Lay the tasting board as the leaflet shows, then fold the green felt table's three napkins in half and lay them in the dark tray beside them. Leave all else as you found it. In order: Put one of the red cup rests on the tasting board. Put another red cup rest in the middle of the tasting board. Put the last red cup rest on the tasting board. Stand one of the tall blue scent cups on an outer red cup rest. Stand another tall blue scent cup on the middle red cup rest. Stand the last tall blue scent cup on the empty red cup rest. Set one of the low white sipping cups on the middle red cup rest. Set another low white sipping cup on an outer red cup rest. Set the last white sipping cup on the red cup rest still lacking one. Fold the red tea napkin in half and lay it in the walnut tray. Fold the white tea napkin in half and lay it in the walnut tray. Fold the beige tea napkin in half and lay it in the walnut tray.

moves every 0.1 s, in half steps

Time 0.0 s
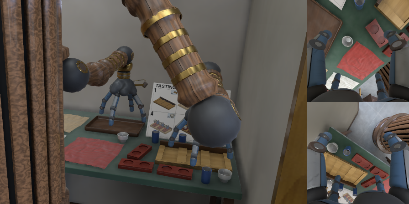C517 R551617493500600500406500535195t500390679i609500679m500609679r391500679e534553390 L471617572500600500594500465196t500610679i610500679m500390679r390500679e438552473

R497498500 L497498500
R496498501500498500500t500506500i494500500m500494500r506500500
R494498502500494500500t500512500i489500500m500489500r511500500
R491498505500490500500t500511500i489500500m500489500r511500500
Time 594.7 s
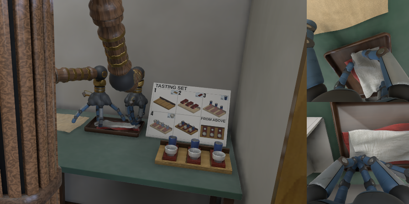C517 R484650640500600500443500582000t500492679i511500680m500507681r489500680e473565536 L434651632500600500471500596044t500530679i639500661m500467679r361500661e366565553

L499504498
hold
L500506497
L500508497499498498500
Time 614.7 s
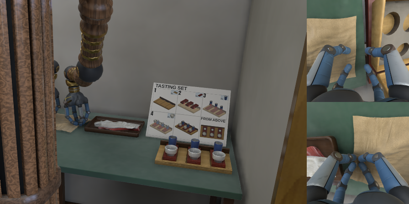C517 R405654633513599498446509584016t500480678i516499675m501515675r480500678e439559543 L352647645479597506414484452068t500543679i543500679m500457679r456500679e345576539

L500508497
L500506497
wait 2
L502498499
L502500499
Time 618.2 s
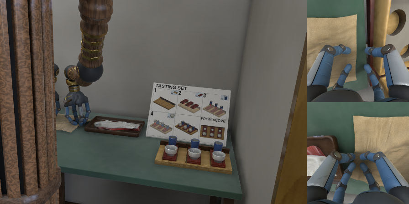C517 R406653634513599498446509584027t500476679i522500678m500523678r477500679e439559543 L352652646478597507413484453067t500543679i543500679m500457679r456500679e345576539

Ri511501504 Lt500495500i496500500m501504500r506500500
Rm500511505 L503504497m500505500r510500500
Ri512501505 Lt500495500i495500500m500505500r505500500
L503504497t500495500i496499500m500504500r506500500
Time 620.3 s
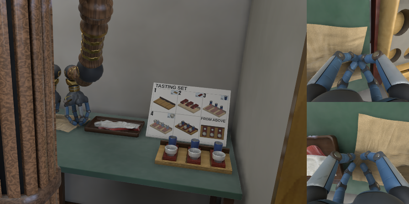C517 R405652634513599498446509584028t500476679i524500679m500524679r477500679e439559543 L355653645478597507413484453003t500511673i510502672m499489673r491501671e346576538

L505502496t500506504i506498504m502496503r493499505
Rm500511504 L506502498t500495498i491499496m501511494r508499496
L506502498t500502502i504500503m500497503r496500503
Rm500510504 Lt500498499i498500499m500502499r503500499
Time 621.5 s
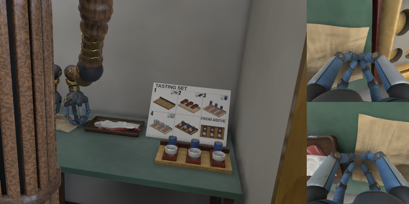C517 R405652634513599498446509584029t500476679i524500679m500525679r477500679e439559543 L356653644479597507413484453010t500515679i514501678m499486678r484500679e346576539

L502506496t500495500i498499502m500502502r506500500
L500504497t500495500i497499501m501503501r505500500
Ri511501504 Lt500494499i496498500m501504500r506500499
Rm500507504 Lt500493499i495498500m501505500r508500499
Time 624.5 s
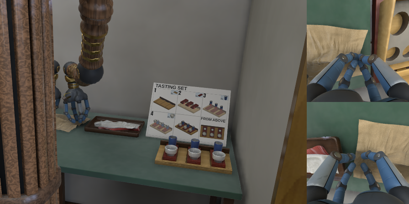C517 R405648632514599497447510584029t500476679i526500680m500525680r477500679e440561541 L357647644484599505412489453002t500510680i511502680m499489680r489498682e345576538

R501482492 L503480497497500490500
R501484492m500499500 L502480496495500491500
R501486492 L500484497495500491500
R501488492 L500488497497500493500
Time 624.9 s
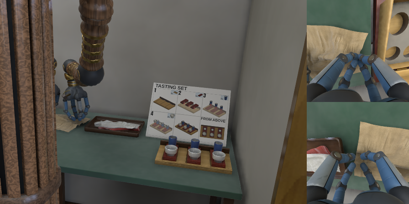C517 R405644631514599497447510584028t500476679i524500679m500524679r477500679e440562539 L357644643492600502412494453002t500510680i511502680m499489680r489498682e345576539

R501490494 L500490497498498494500
R501494494 L500492497499498496500
R502496496
hold
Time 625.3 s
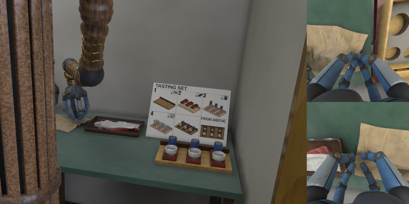C517 R405643630514599497447510584028t500476679i524500679m500524679r477500679e441563539 L357642643495600501412496453002t500510680i511502680m499489680r489498682e344576539

L503498497
hold
hold
hold
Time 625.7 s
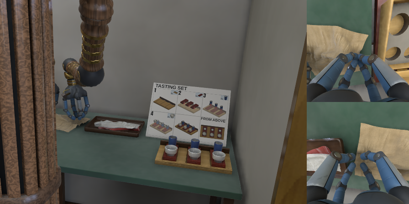C517 R405643630514599497447510584028t500476679i524500679m500524679r477500679e441563539 L357642643495600501412496453002t500510680i511502680m499489680r489498682e344576539

Rt500495500i504500500m500505500r495500500 L500498497
R502498499500502500500t500490500i510500500m500510500r489500500
Rt500485500i515500500m500515500r484500500 L500498497500500497500
R503500500500502497500t500483500i518500500m500518500r482500500 L500498497499500496500
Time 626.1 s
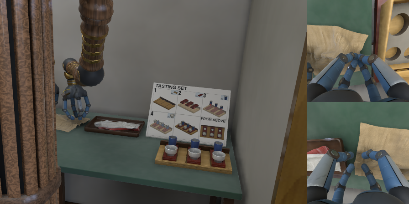C517 R405643631514599497448510585046t500467679i532500679m500532679r468500679e440562539 L357642643496600501412497453002t500510680i511502680m499489680r489498682e344576539

R504502502500504497500t500486500i515500500m500516500r485500500 L500500497499500496500
R503502503500504497500t500491500i510500500r490500500
R501502502499504498500 L500500497499498496500
R503504500499502498500 L500498497499498496500
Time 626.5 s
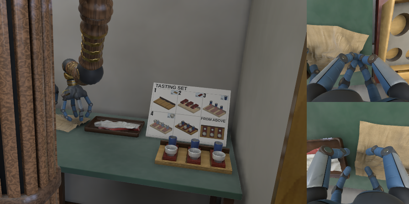C517 R405644631516599496450512586075t500452679i547500679m500547679r453500679e439561541 L357643643499600500412499452002t500510680i511502680m499489680r489498682e344576539

R503508500 L500498500499500496500
R503510497 L500498500499500496500
R502510496 L499498498499498496500
R500510497 L500498497499498496500
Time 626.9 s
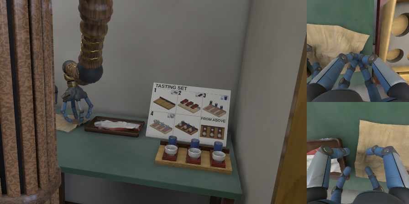C517 R405646632517599495451512586076t500452679i548500679m500548679r452500679e439560542 L357643643502600499413502451002t500510680i511502680m499489680r489498682e343576540

R502508499 L500500497499498496500
R503508497 L499500498499498496500
R503508497
R500506497 L500498497500500497500
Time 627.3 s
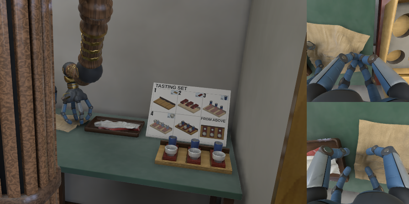C517 R405648632517599495451512586076t500452679i548500679m500548679r452500679e438560542 L357643643505600499413504450002t500510680i511502680m499489680r489498682e343576540

R500504497
L500498497499500498500
R503500497
L502498499
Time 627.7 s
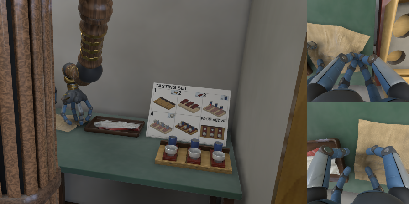C517 R405649632516599496451512586076t500452679i548500679m500548679r452500679e438560542 L357643643507600498413505450002t500510680i511502680m499489680r489498682e343576540

hold
hold
hold
R500500497
R499502498500502500500
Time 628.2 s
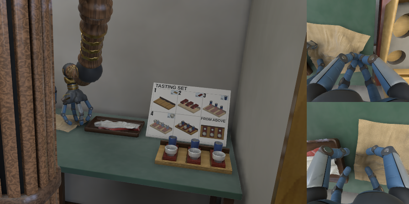C517 R405650632517599495451512586076t500452679i548500679m500548679r452500679e438560542 L357643643507600498413505450002t500510680i511502680m499489680r489498682e343576540

R499502498
R497502500
R499504498
R499504498
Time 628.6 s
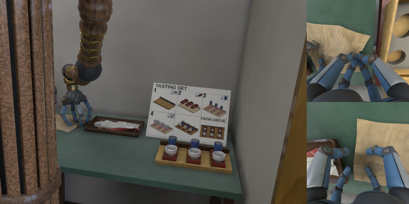C517 R405651632517598495451512587076t500452679i548500679m500548679r452500679e437559543 L357643643507600498413505450002t500510680i511502680m499489680r489498682e343576540

R500504497
R500504497
R502504496
R502506496
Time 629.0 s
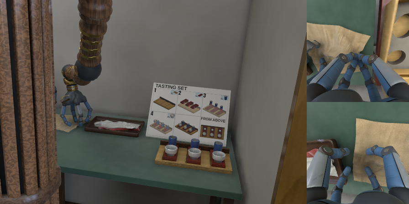C517 R404652632516599496451512587076t500452679i547499678m500547678r452500679e437558543 L357643643507600498413505450002t500510680i511502680m499489680r489498682e343575540

R502508496
R503498497
Ri501502501
R502498496
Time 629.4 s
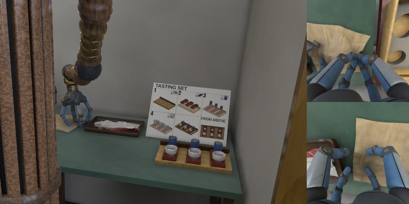C517 R404652632516599495451512587076t500452679i547500679m500547678r452500679e437558543 L357644643507600498413505450002t500510680i511502680m499489680r489498682e343576540

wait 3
Ri502500500
R502502496m500501501
hold
R502504496
hold
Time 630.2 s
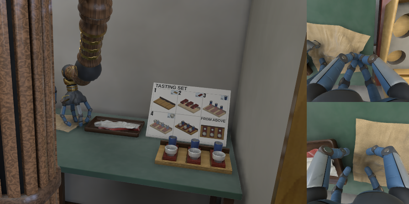C517 R404652632516599496451512587075t500452679i547500678m500547679r452500679e437558543 L357643643507600498413505450002t500510680i511502680m499489680r489498682e343575540

Ri502500501
hold
Rm501502501
Ri502501501
Rt500504500i499501501m501499501r502500500
Rt500509499i493500500m500492500r508500500
R502504496t500513500i489500500m500488500r511500500
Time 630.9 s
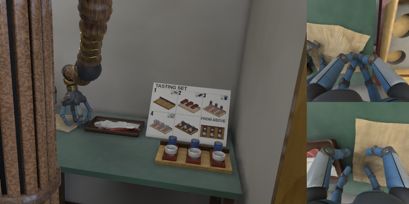C517 R404652632516599496451512587065t500458679i544500679m499543679r456500679e437558543 L357643643507600498413505450002t500510680i511502680m499489680r489498682e343575540

R500504497t500512500i488500500m500488500r512500500
Rt500505500i490500500m501495500r510500500
R500502497t500503500i496501500m501495500r505500500
R499502496t500502499m501498499r502500499
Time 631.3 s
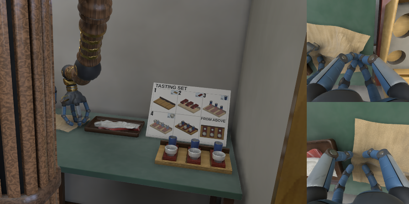C517 R404652633516599495451512587047t500467679i533499678m499533678r467500679e437558544 L357643643507600498413505450002t500510680i511502680m499489680r489498682e343576540

R499502496t500508497i492501496m501490496r508500496
R497504497t500513495i484500493m501483493r516500493
R499502498502500499500t500513494i483500492m500482492r517500492
R499500498t500508497i489500495m500489495r511500495
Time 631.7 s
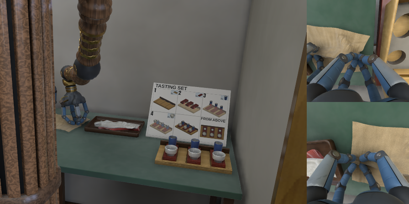C517 R403653632517598496452512587017t500481673i518500671m500517671r482500672e436557544 L357643643507600498413505450002t500510680i511502680m499489680r489498682e343576540

R499502498t500489505i512500506m500513506r488500506
R499504498i516500509m500518509
hold
Ri511501505
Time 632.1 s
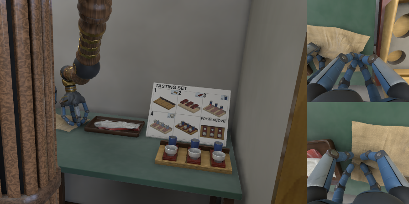C517 R402653633517598496451512587037t500469679i525499676m500525676r469500678e435557545 L357643643507600498413505450002t500510680i511502680m499489680r489498682e343575540

Ri512501505m500511505
Ri513501505m500512505
Rt500503500i506501504m500506504r502500500
R500506497t500505500i501501503m500501503r504500500
R499506496t500505500
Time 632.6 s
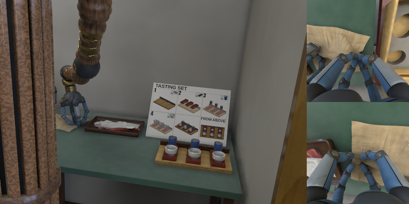C517 R402653633516599496451512587033t500472679i525498677m499524677r471500679e435557545 L357643643507600498413505450002t500510680i511502680m499489680r489498682e343575541

R499506496t500505500i499501502m501499502r504500500
R500506497t500505500i499502502m501498502r504500501
R500504497t500505500i498502502r504500501
R499504496t500505500i498503501m502498501r505500500
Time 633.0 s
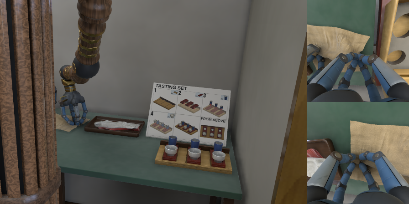C517 R401653633517599496451512587023t500478679i521498678m498521678r475500680e435556545 L357643643507600498413505450002t500510680i511502680m499489680r489498682e343575540

Rt500505500i497502501m502497501r507500499
R499506496t500505500i497502501m502497501r506500499
Rt500505500i497502501m502497501r506500500
R501504494t500506500i497502501m502497501r505500500
